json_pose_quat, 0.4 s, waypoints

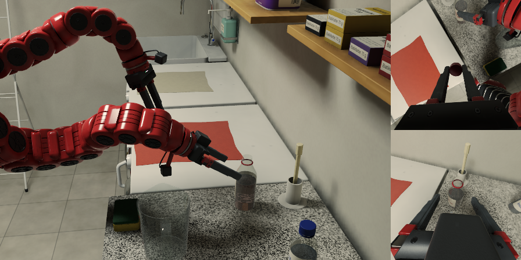R 553 -595 138, 67 -45 -60, -56 -83 0, 80. L 538 -367 225, 16 -32 -93, -94 -33 -5, 30. Camera -187 -1060 688, 70 55 -46, 61 -79 0
{"right": {"position": [0.553, -0.595, 0.138], "rotation": [0.132, 0.855, -0.260, 0.429], "gripper": 0.080}, "left": {"position": [0.538, -0.367, 0.225], "rotation": [0.083, 0.800, -0.572, 0.160], "gripper": 0.030}}

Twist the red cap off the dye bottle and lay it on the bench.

{"right": {"position": [0.585, -0.639, 0.246], "rotation": [0.068, 0.884, -0.131, 0.444]}, "left": {"position": [0.477, -0.419, 0.124], "rotation": [0.086, 0.767, -0.611, 0.175], "gripper": 0.000}}
